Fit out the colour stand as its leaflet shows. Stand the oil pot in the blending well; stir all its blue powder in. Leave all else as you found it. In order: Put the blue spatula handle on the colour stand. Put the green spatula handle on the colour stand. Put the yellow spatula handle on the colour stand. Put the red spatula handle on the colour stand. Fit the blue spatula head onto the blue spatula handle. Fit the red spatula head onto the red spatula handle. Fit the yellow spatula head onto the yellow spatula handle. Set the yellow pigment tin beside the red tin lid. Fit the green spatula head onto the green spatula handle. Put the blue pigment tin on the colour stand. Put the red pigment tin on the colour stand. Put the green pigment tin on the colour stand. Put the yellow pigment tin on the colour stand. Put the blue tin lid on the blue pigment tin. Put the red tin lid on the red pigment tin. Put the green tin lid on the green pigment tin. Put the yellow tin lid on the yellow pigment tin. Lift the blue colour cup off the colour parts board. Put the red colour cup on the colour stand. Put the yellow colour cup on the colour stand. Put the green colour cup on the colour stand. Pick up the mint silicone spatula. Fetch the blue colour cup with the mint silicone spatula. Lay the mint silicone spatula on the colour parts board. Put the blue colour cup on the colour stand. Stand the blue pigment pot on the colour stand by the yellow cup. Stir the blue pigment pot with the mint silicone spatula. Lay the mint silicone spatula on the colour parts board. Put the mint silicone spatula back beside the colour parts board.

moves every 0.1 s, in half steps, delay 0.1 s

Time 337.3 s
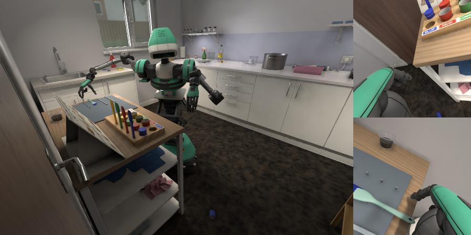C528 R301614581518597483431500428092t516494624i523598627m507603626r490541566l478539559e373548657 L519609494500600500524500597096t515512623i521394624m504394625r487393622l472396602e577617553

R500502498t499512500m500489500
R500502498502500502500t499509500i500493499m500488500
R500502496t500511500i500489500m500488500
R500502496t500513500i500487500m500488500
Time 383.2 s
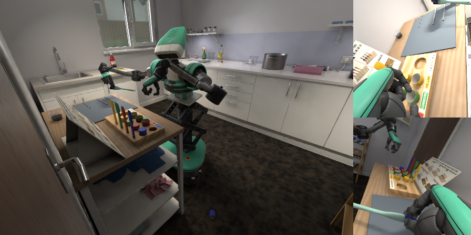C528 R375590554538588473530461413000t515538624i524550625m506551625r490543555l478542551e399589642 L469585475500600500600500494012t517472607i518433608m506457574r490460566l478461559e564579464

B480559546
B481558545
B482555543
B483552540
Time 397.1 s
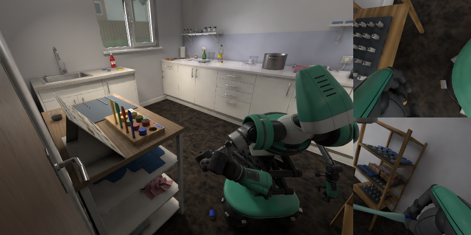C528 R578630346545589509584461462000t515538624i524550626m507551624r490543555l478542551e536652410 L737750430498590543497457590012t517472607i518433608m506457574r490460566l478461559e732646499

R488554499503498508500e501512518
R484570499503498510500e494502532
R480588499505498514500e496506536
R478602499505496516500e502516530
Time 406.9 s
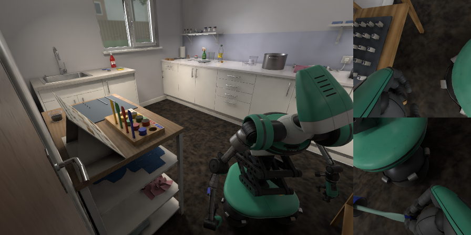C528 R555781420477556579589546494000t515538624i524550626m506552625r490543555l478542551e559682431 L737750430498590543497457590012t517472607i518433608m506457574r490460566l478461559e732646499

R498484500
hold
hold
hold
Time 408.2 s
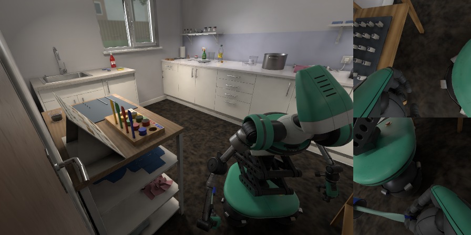C528 R555773412499557582591535477000t515538624i524550626m506552625r490543555l478542551e557680428 L737750430498590543497457590012t517472607i518433608m506457574r490460566l478461559e732646499

R497458456495530484500
R499454456495530484500
R499450456493530484500
R499448454493528486500
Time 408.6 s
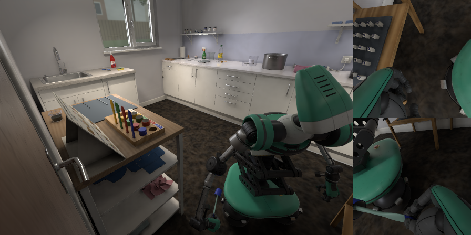C528 R556764402522560577587524457000t515538624i524550626m506552625r490543555l478542551e555679428 L737750430498590543497457590012t517472607i518433608m506457574r490460566l478461559e732646499

R501446454493528486500
R503440452491530485500
R503436452491530485500
R503430450491528485500
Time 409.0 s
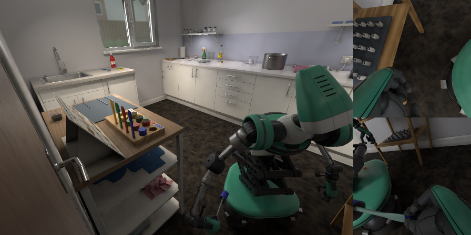C528 R556752392543561567578513438000t515538624i524550626m506552625r490543555l478542551e553677431 L737750430498590543497457590012t517472607i518433608m506457574r490460566l478461559e732646499

R503428448489528485500
R504420446489528487500e490488525
R506416443489526487500e488486525
R508412443489524487500e493490520
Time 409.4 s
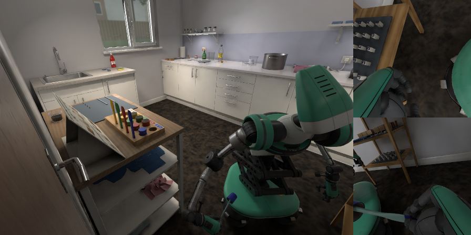C528 R558736380560561552565501424000t515538624i524550626m506552625r490543555l478542551e551675436 L737750430498590543497457590012t517472607i518433608m506457574r490460566l478461559e732646499

R508412443487522487500
R508410445487520489500
R511410449489520489500
R513408453491518489500
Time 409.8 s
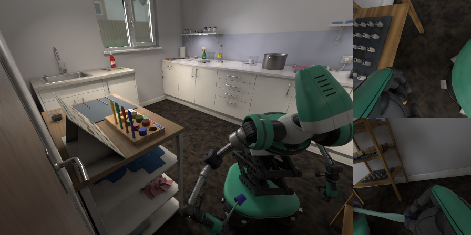C528 R560718369571560537553489416000t515538624i524550626m506552625r490543555l478542551e552676439 L737750430498590543497457590012t517472607i518433608m506457574r490460566l478461559e732646499

R515406453491516491500
R517406455491514493500
R517406457489514493500t503516494i499497499m499494498
R517404459491512493500
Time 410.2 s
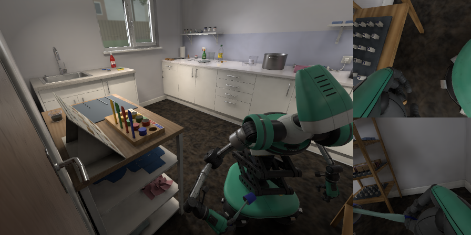C528 R563699359577558526544481412000t515538624i524550626m506552625r490543555l478542551e553676439 L737750430498590543497457590012t517472607i518433608m506457574r490460566l478461559e732646499

R517404459491510493500
R519404459491510493500
R519406461491508493500
R518416467494506494500
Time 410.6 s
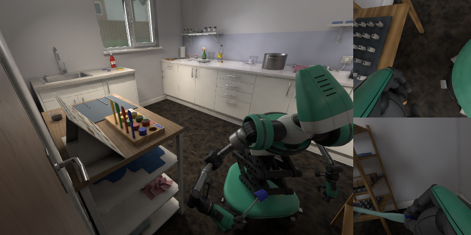C528 R567679350581556517537474411000t516538624i524551626m506552625r490543555l478542551e552676436 L737750430498590543497457590012t517472607i518433608m506457574r490460566l478461559e732646499

R514428473496504496500
R511446479498504496500
R507460486498504498500
R504480494498502498500
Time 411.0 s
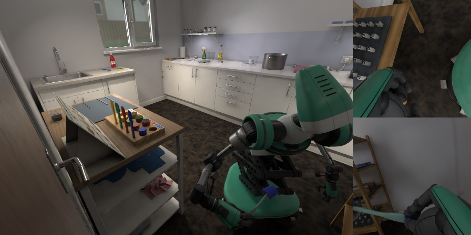C528 R569668346583555514534472410000t516538624i524551626m506552625r490543555l478542551e550675432 L737750430498590543497457590012t517472607i518433608m506457574r490460566l478461559e732646499

hold
hold
hold
R500498500 L500498500
R500492500e496490502 L500494500498500500500
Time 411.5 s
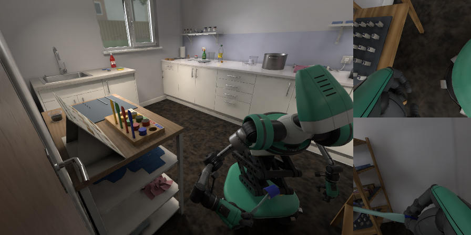C528 R570667345583554513534471411000t516538624i524551626m506552625r490543555l478542551e550675432 L737750430498590543497457590012t517472607i518433608m506457574r490460566l478461559e732646499

R500482500e498482502 L500486498e502488504
R500474500e502474500 L500478498e504484504
R500468502498500500500e504468500 L500472498e506480506
R500464502e504458502 L500466498e504474506
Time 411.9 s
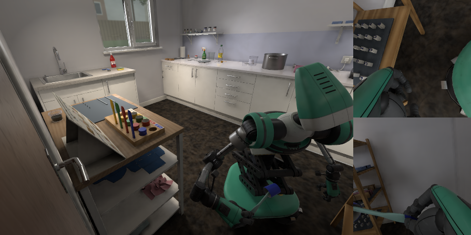C528 R570663345583554513534470411000t516538624i524551626m506552625r490543555l478542551e550670432 L737747430498591542497458591012t517472607i518433608m506457574r490460566l478461559e733643500

R500458502e504450502 L500458498e505470508
R500450500e504444502 L500452500498500500500e505464510
R500444500e502442500 L500446500e505460512
R498442500e502442500 L500444500e507458512
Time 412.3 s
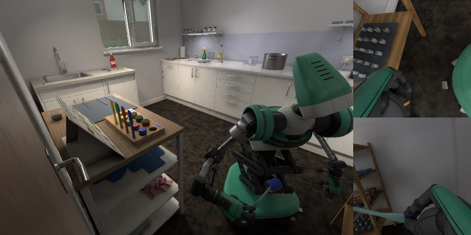C528 R570653345583554513534470411000t516538624i524551626m506552625r490543555l478542551e551660432 L737738429498591541497459591012t517472607i518433608m506457574r490460566l478461559e734636502

R498450500e502444502 L500450500e505464508
R500456500e504446504 L500456500e504468506
R500456500e504446504 L500456500e504468506
R500456500t501515494i499495498m500494496e504446504 L500456498e504466506
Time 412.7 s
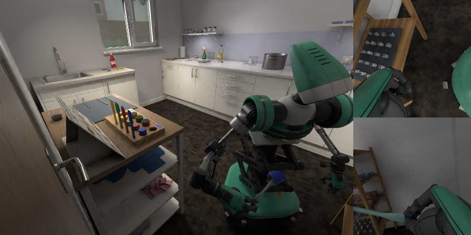C528 R570643345583554513534470411000t516538624i524551626m506552625r490543555l478542551e551648432 L737728429498591541497459591012t517472607i518433608m506457574r490460566l478461559e735629503

R500456502e504446504 L500456500e502466506
R500456502e504446504 L500456500e502466506
R500458500e504446504 L500456500e502464506
R498456500e502446502 L500456500e502464506
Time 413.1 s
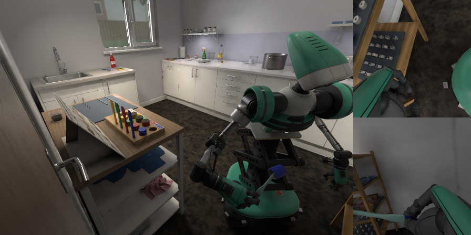C528 R570634345583554513534470411000t515538624i524550625m507552625r490543555l478542551e552637433 L737718429498591541497459591012t517472607i518433608m506457574r490460566l478461559e735622504

R498456500e502448502 L500456502e502464506
R500456500e502448502 L500456500e502466504
R500458500e504448502 L500458500e502466504
R500458500e504448502 L500458500e502464504
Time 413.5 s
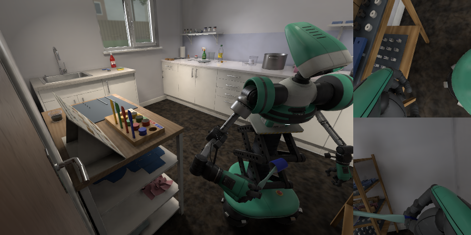C528 R570625345583554513534470411000t515538624i524550625m507552625r490543555l478542551e553627433 L737710429498591541497459591012t517472607i518433608m506457574r490460566l478461559e736615505

R500460500e504448504 L500458502e502464504
R500460500e504448504 L500458500e502464504
R500456500e504448502 L500456500e502464504
R500454500e504448502 L500454500e502462504
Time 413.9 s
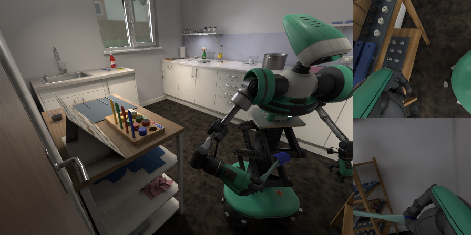C528 R570617345583554513534470411000t515538624i524550625m507552625r490543555l478542551e553616433 L737701429498591541497459591012t517472607i518433608m506457574r490460566l478461559e736608506

R500456500e502448502 L500456500e502462502
R500454500t503516494i499497499m499493497e502448502 L500454500e502462502
R500456500e502450502 L500456500e502462502
R500458500e504450502 L500458502e502462502
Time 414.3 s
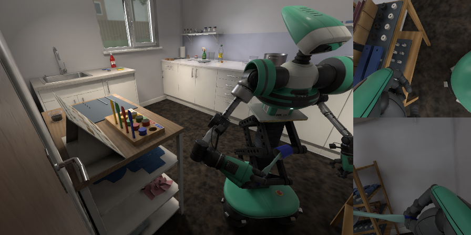C528 R570608345583554513534470411000t515538624i524550625m506552625r490543555l478542551e554606433 L737692429498591541497459591012t517472607i518433608m506457574r490460566l478461559e736600507

R500458500e504450502 L500456502e502462502
R500458500e504450502 L498456500e502462502
R498456500e502450500 L498456502502500500500e502462502
R498456500e502450500 L500456502e502462502
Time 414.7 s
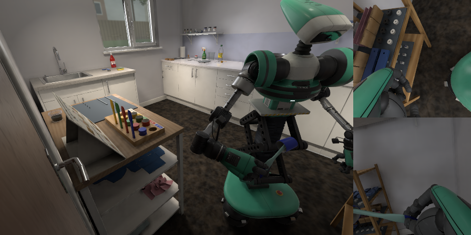C528 R570600345583555513534470411000t515538624i524550626m506552625r490543555l478542551e554596433 L737684429498591541497459591012t517472607i518433608m506457574r490460566l478461559e737592507

R500456500e502450500 L502456500e502460502
R500458500e504450502 L500456500e502460502
R500456500e504450500 L500456500e502458502
R500456500e502450500 L500454502e502458502
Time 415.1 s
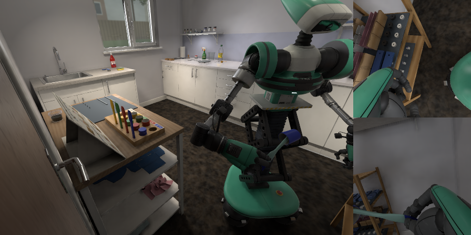C528 R570591345583555513534470411000t515538624i524550626m506552625r490543555l478542551e555585433 L737675430498591542497458591012t517472607i518433608m506457574r490460566l478461559e737584507

R500456500e502452502 L500456502e502458502
R500458500502502500500e502452500 L500458502e502460500
R500458500e504452500 L500458500e502458500
R500456500e504450500 L500454500e504456500
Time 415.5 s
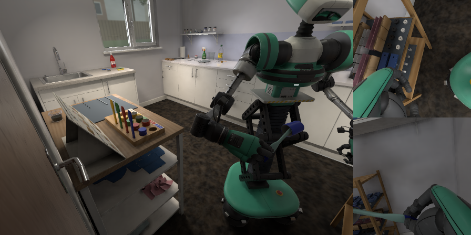C528 R570582345583554513534471411000t515538624i524550626m506552625r490543555l478542551e556576433 L737666430498591542497458591012t517472607i518433608m506457574r490460566l478461559e738576508

R500458500e504450498 L500456500e504456500
R500462500e504450498 L500462502e502458498
R500470500e504454498 L500470500e500464496
R500476500e502466498 L500476500e502472496
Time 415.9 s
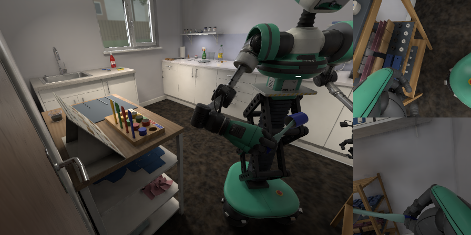C528 R570574345583554513533471410000t515538624i524550626m506552625r490543555l478542551e556566433 L737658430499591542497458591012t517472607i518433608m506457574r490460566l478461559e738567508

R500486500e502480498 L500484500e502482498
L500492502502500500500e504492500
hold
R500496500
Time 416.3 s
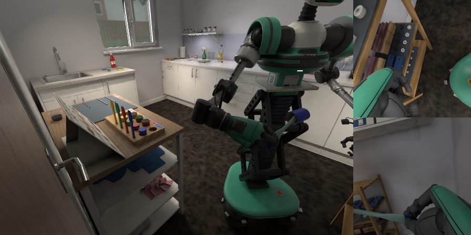C528 R570572345583554513533471410000t515538624i524550626m506552625r490543555l478542551e557563433 L737655430499590543497457590012t517472607i518433608m506457574r490460566l478461559e739565507

hold
hold
hold
hold
B494498498
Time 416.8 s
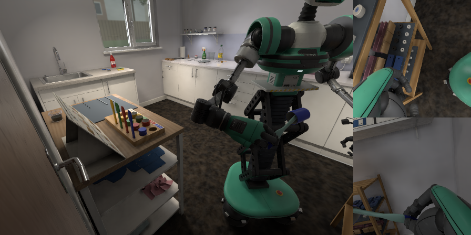C528 R570572345583554513533471410000t515538624i524550626m506552625r490543555l478542551e557563433 L737655430499590543497457590012t517472607i518433608m506457574r490460566l478461559e739565507

B485495495
L498496502 B473491491
B464488487
B454485484
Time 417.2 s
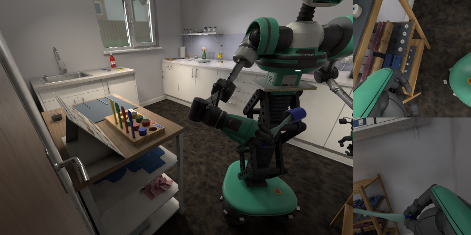C528 R565572353583555512532471410000t515538624i524550626m506552625r490543555l478542551e552563444 L734655435499590543499457590012t517472607i518433608m506457574r490460566l478461559e736565514

B448483482
B443482481
B441481479
B440481479
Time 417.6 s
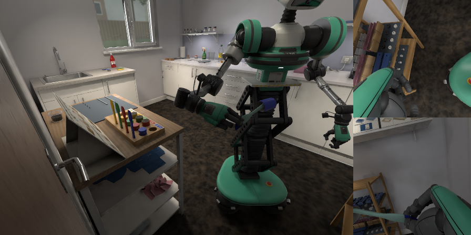C528 R551572379584554507527471408000t515538624i524550626m506552625r490543555l478542551e543563472 L724655453502590543503457590012t517472607i518433608m506457574r490460566l478461559e730565532

B443481480
B447483482
B453485484
B460487486
